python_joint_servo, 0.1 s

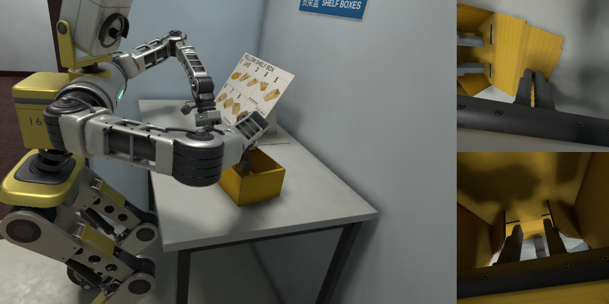R joints 94 37 -99 96 -55 62 -61, 420 -28 808, -21 58 -79, -94 -34 0, 33. L joints 115 42 -119 123 -83 45 -84, 388 67 798, 15 -40 -90, -31 85 -43, 7. Torso joints 235. Base. Camera 251 -836 1257, 19 87 -46, 98 -16 11
right.servo_j([1.641, 0.638, -1.720, 1.674, -0.952, 1.081, -1.065])
right.gripper.move(0.033)
left.servo_j([2.005, 0.732, -2.074, 2.140, -1.448, 0.794, -1.472])
left.gripper.move(0.007)
torso.move(0.235)
base.move(0.000, 0.000, 0.000)

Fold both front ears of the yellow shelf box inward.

right.servo_j([1.537, 0.725, -1.656, 1.605, -0.853, 1.121, -1.255])
right.gripper.move(0.031)
left.servo_j([2.000, 0.729, -2.076, 2.136, -1.446, 0.795, -1.471])
left.gripper.move(0.009)
